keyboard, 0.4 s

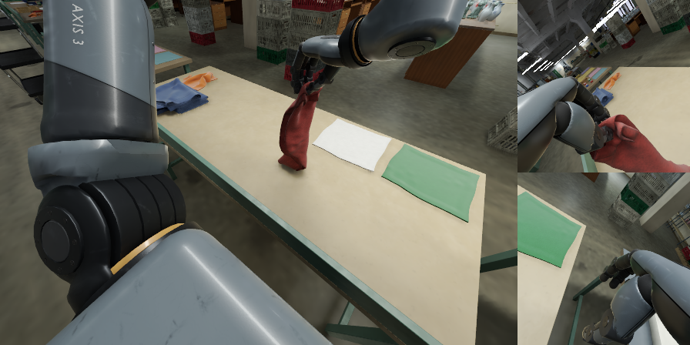R 582 311 75, 0 100 0, 84 0 54, 70, tips 17 4 123, 27 90 125, 6 90 124, -16 90 121. L 115 181 415, -17 94 30, 46 35 -82, 0, tips 16 -39 123, 24 -56 125, 6 -56 125, -13 -49 121. Base. Head 38 50. Camera 1311, 0 77 64, 100 0 0

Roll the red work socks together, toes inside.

L> r1
